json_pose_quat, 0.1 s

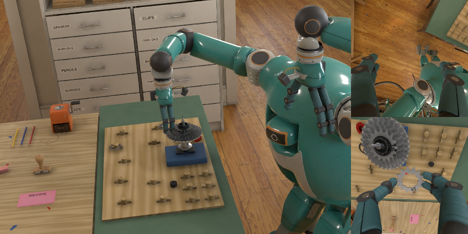R 422 -286 199, 1 0 -100, 23 97 1, 51, tips 0 -35 145, 12 34 146, -12 34 146. L 302 320 470, 0 0 -100, 0 -100 0, 126, tips 0 75 145, 12 -74 147, -12 -74 147. Base. Camera 1024 1226 1092, -34 -81 -47, -90 42 -7
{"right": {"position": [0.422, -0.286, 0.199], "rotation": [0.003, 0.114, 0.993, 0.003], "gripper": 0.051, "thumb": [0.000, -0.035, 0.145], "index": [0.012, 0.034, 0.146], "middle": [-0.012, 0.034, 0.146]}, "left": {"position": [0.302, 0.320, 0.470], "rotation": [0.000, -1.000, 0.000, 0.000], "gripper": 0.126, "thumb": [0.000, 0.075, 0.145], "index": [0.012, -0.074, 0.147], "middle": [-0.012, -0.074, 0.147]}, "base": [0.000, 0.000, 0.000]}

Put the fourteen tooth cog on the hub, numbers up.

{"right": {"position": [0.391, -0.302, 0.219], "rotation": [-0.002, -0.078, 0.997, 0.003], "gripper": 0.037, "thumb": [0.000, -0.028, 0.144], "index": [0.012, 0.029, 0.146], "middle": [-0.012, 0.029, 0.146]}}
